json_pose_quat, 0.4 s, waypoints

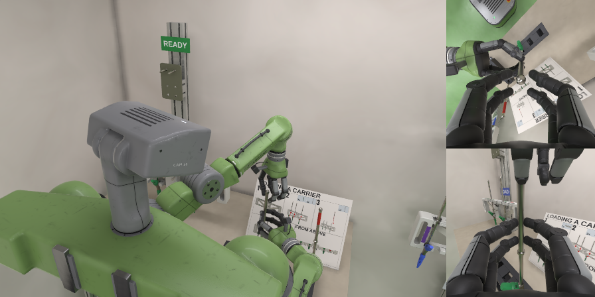R 606 -92 320, 68 73 0, 73 -68 0, 5, tips 18 -10 146, 18 12 147, -18 11 147, -18 -10 147. L 625 -103 409, -1 0 -100, 67 74 0, 26, tips 19 21 146, 18 -21 147, -18 -20 146, -18 20 147. Base. Camera -279 -293 1056, 82 34 -46, 40 -92 2
{"right": {"position": [0.606, -0.092, 0.320], "rotation": [0.281, -0.649, -0.284, -0.647], "gripper": 0.005, "thumb": [0.018, -0.010, 0.146], "index": [0.018, 0.012, 0.147], "middle": [-0.018, 0.011, 0.147], "ring": [-0.018, -0.010, 0.147]}, "left": {"position": [0.625, -0.103, 0.409], "rotation": [0.003, -0.362, -0.932, 0.000], "gripper": 0.026, "thumb": [0.019, 0.021, 0.146], "index": [0.018, -0.021, 0.147], "middle": [-0.018, -0.020, 0.146], "ring": [-0.018, 0.020, 0.147]}, "base": [0.000, 0.000, 0.000]}

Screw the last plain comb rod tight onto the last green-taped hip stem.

{"right": {"rotation": [0.280, -0.649, -0.285, -0.648], "gripper": 0.000, "thumb": [0.018, 0.001, 0.141], "index": [0.018, -0.008, 0.137], "middle": [-0.018, -0.009, 0.137], "ring": [-0.018, 0.006, 0.140]}, "left": {"position": [0.623, -0.101, 0.410], "rotation": [0.003, -0.363, -0.932, 0.000], "gripper": 0.011, "thumb": [0.019, 0.013, 0.147], "index": [0.018, -0.012, 0.147], "middle": [-0.018, -0.011, 0.147], "ring": [-0.018, 0.011, 0.147]}}
